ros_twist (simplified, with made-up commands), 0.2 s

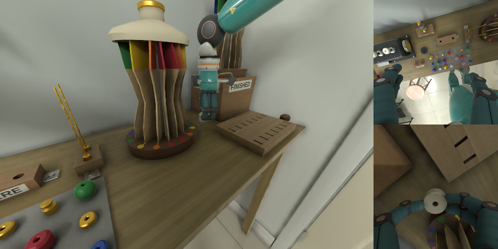R 536 -216 804, 0 0 -100, -96 26 0, 35, tips 0 -28 130, 12 24 131, -12 24 131. L 340 321 1127, 1 0 -100, 0 -100 0, 126, tips 0 75 145, 12 -74 147, -12 -74 147. Base. Head -19 27. Camera 187 -30 973, 84 -29 -45, -32 -95 0

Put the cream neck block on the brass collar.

right_twist: {linear: {x: -0.001, y: -0.005, z: 0.070}, angular: {x: 0.00, y: 0.00, z: 0.00}}
right_gripper: {position: 0.021}
right_thumb: {thumb_x: 0.000, thumb_y: 0.000, thumb_z: 0.000}
right_index: {index_x: 0.000, index_y: 0.000, index_z: 0.000}
right_middle: {middle_x: 0.000, middle_y: 0.000, middle_z: 0.000}
left_twist: {linear: {x: 0.000, y: 0.000, z: 0.000}, angular: {x: 0.00, y: 0.00, z: 0.00}}
left_gripper: {position: 0.126}
left_thumb: {thumb_x: 0.000, thumb_y: 0.000, thumb_z: 0.000}
left_index: {index_x: 0.000, index_y: 0.000, index_z: 0.000}
left_middle: {middle_x: 0.000, middle_y: 0.000, middle_z: 0.000}
cmd_vel: {linear: {x: 0.000, y: 0.000}, angular: {z: 0.00}}
head: {pan: 0.00, tilt: 0.00}
